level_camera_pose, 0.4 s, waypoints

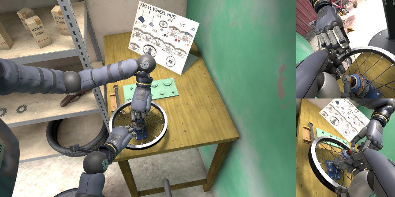R -149 782 434, 13 94 32, 36 -34 87, 40, tips 15 20 124, 21 75 125, 4 74 126, -12 75 122, -27 77 109. L -94 770 539, -8 100 -1, 19 2 98, 12, tips 18 -27 106, 17 -66 108, 6 -44 74, -10 -40 66, -21 -39 59. Base. Camera 897, -5 77 63, 100 6 0
R463695359513594532536466587040t500500500i500500500m500500500r500500500l500500500 L476692385492600499519502598012t500500500i500500500m500500500r500500500l500500500 B500500500

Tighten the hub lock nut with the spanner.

R463696359513594532536466587040t500499500r500499500 L478686387492600499508501600017t499503500i499497500
